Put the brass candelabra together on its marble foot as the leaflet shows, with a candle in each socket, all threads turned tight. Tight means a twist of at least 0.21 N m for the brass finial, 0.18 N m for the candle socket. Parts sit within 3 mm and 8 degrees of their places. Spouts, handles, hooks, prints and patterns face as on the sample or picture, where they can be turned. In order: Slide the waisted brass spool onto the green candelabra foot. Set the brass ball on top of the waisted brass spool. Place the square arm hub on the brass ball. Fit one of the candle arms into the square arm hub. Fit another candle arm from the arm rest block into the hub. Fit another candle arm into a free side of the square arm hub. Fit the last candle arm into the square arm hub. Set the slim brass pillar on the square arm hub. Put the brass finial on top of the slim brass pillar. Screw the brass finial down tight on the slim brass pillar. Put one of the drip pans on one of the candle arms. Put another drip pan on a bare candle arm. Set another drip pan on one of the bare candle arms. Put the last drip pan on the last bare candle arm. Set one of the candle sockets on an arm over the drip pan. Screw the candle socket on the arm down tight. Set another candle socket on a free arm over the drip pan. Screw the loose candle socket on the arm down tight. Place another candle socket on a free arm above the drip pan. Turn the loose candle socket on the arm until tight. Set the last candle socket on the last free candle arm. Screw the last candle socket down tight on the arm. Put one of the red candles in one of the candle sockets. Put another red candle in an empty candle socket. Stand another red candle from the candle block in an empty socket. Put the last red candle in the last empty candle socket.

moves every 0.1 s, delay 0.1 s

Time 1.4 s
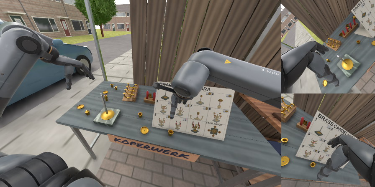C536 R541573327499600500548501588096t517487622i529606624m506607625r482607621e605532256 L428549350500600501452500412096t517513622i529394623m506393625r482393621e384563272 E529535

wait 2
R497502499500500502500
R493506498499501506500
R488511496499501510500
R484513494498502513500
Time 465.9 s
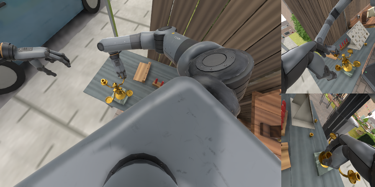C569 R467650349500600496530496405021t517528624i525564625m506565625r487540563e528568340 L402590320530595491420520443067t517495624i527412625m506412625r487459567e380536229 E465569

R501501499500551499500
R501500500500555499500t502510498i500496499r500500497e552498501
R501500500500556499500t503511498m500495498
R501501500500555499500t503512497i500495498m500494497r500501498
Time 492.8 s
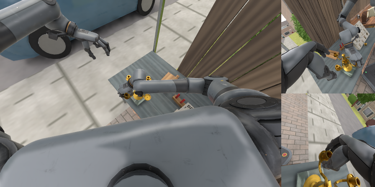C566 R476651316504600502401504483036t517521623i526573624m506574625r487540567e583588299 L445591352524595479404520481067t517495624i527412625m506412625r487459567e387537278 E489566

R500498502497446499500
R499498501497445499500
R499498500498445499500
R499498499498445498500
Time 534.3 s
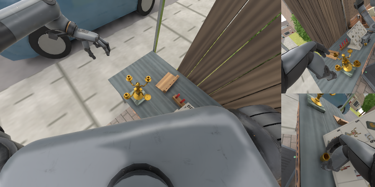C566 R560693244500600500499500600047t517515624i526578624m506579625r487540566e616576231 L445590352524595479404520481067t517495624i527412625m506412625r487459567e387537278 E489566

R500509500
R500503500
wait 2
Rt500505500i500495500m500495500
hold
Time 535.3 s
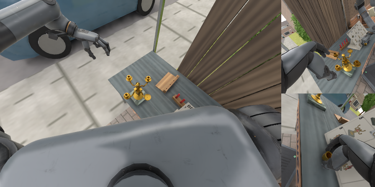C566 R560696244500600499500501600036t517520624i526572624m506573625r487540566e615579230 L445591352524595479404520481067t517495624i527412625m506412625r487459567e387537278 E489566

Rt500504500i500496500m500495500
Rt500504500i500496500m500495500
Rt500505500i500496500m500495500
Rt500505500i500496500m500494500
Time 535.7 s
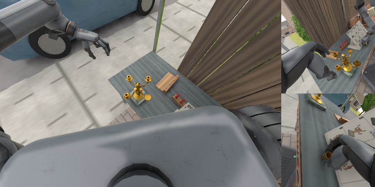C566 R560696244500600499500501600025t517525624i525567624m506566625r487540566e615579230 L445591352524595479404520481067t517495624i527412625m506412625r487459567e387537278 E489566

Rt500499500i500496500m500499500
Rt500503499i500499500m500498499
Rt501508498i500498499m500497498r500500498
Rt501511497m500496498r500500497
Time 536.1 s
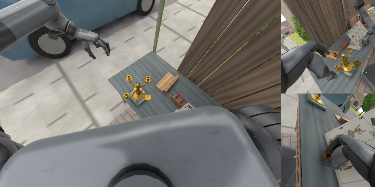C566 R560696244500600499500501600023t517525624i525565625m506564625r487540566e615579230 L445591352524595479404520481067t517495624i527412625m506412625r487459567e387537278 E489566

Rt501508498
Rt500508498i500496499r500500497
Rm500495498r500500497
hold
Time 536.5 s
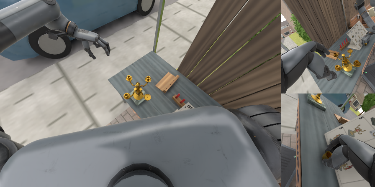C566 R560696244500600499500501600021t517528623i525566624m506564625r487540563e614579230 L445591352524595479404520481067t517495624i527412625m506412625r487459567e387537278 E489566

Rr500500497
R501493500500499500500t501508498
R503482499500498500500t501509498r500501497
R510469499500494500500
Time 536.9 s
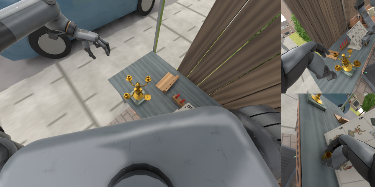C566 R560695244500600499499501600021t517527623i525565624m506564625r487540560e615578230 L445591352524595479404520481067t517495624i527412625m506412625r487459567e387537278 E489566

R517458499500489500500r500501498
R522452503500486500500t501510498i500495499m500494498r500501499
R522450507500485500500r500501499
R519450514500484500500r500501499
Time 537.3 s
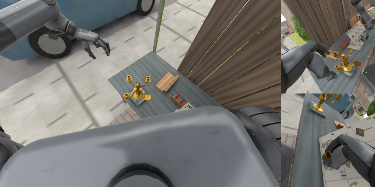C566 R567678244500600499485501599020t517528623i525565624m506564625r487542557e624562237 L445590353524595479404520481067t517495624i527412625m506412625r487459567e387537278 E489566

R515452522500483500500
R509455530500484501500
R503459536500485501500
R497465541500487501500
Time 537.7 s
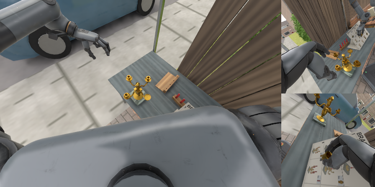C566 R573658253500600499462501593020t517528623i525565625m506563625r486543556e627537252 L445590352524595479404520481067t517495624i527412625m506412625r487459567e387537278 E489566

R490471546500489500500
R482478548500492500500
R477483547500494501500
R472488546
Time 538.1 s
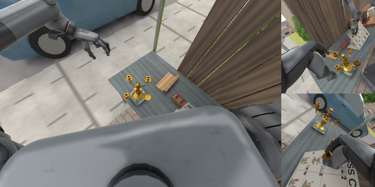C566 R569645272500600498448501585020t517528623i525565625m506563625r486543556e622519264 L445591352524595479404520481067t517495624i527412625m506412625r487459567e387537278 E489566

R468492544
R463495542
R460497540501502500500
R457499536501504501500e510554496
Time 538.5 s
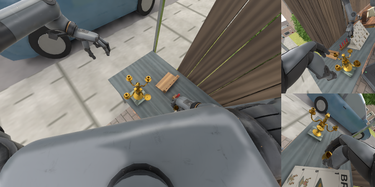C566 R556641291499600498445501584020t517528623i525565625m506563625r486543556e623523264 L445591352524595479404520481067t517495624i527412625m506412625r487459567e387537278 E489566

R455502532501506500500e505565503 Le500499500
R453504529501507500500
R451506525500508500500
R451506520500508500500
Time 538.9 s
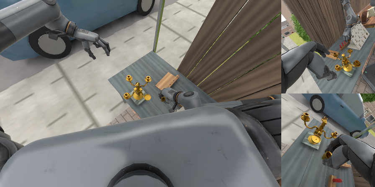C566 R537642306498600498452500588020t517528623i525565625m506563625r486543556e625549266 L445591353524595479404520481067t517495624i527412625m506412625r487459567e387536278 E489566

R453505516501509499500
R461504511501508499500e471550517
R473502507500505500500
R486501503500503500500
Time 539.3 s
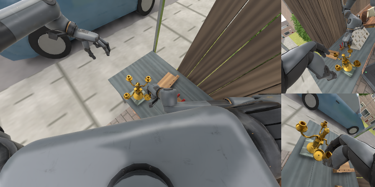C566 R517644313498600498463501593020t517528623i525565625m506563625r486543556e614576273 L445591352524595479404520481067t517495624i527412625m506412625r487459567e387536278 E489566

hold
R500500500
hold
hold
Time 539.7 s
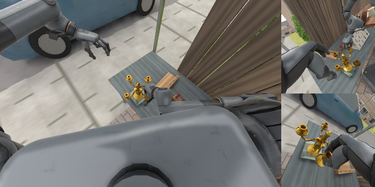C566 R514645314498600498465501594020t517528623i525565625m506563625r486543556e611581274 L445591352524595479404520481067t517495624i527412625m506412625r487459567e387537278 E489566

R501508499503500501500
R502515498505500501500
R502511498
hold
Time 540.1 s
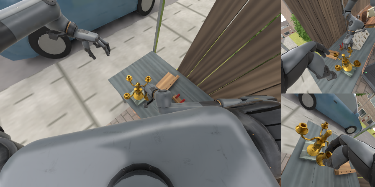C566 R514648314498600502465497594020t517528623i525565625m506563625r486543556e611582272 L445591352524595479404520481067t517495624i527412625m506412625r487459567e387537278 E489566

hold
hold
R499502500
R498504500
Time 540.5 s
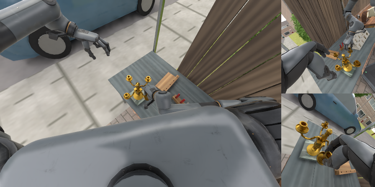C566 R514649314498600503465497594020t517528623i525565625m506563625r486543556e611582272 L445591352524595479404520481067t517495624i527412625m506412625r487459567e387537278 E489566

R499505500
R500505500
R500503500
hold
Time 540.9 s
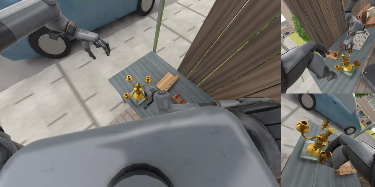C566 R514651314497600503465497594020t517527623i525565624m506563625r486543556e610583272 L445591353524595479404520481067t517495624i527412625m506412625r487459567e387537278 E489566

Rt500511498
hold
R500501500501502500500
R500501500500514500500
R499500500499527500500e481528490
R499500501499537501500
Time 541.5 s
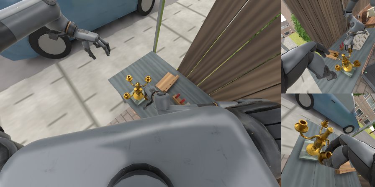C566 R514651314498600503473496596020t516527624i525564624m506563625r486543556e609586270 L445591352524595479404520481067t517495624i527412625m506412625r487459567e387537278 E489566

R499500500499543501500
R499500500499541500500e459537483
R499500500500534500500
R500500500500521500500
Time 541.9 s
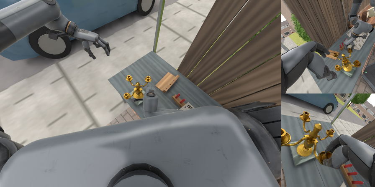C566 R514651314498600502529499596020t515527624i525564624m506564625r486543556e594601263 L445591353524595479404520481067t517495624i527412625m506412625r487459567e387536278 E489566

R500500500
hold
Rt503511497m500495498
Rt502508498i500497499m500496499
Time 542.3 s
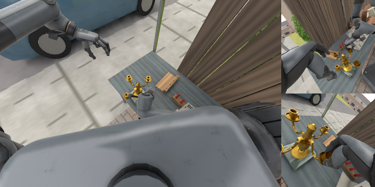C566 R514651314498600502547499589020t515527624i525564624m506564625r486543556e588605261 L445591352524595479404520481067t517495624i527412625m506412625r487459567e387536278 E489566

Rt501503500i500499500m500499500
Rt499499500i500501500m500501500
Rt499499500i500501500
Rt500498500i500502500m500502500
Rt500498500i500502500m500502500
Rt500495500i501506500m500507500r500499502
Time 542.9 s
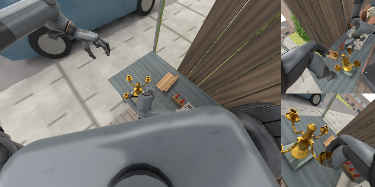C566 R514651314498600502546499589025t515525624i525566625m506566625r486543556e588605261 L445591352524595479404520481067t517495624i527412625m506412625r487459567e387536278 E489566

Rt501495500i501506500m500507500r500499505
Rr500497506
Rr500498506
Ri500501500m500501499r500499505
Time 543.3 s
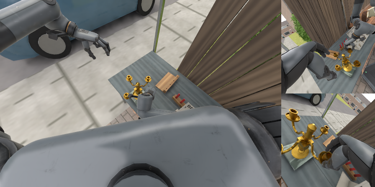C566 R514651314498600502546499589036t516520624i526572625m506573625r487540562e588605261 L445591352524595479404520481067t517495624i527412625m506412625r487459567e387536278 E489566

Rr500500504
Rt501500500
hold
hold
Re498502495
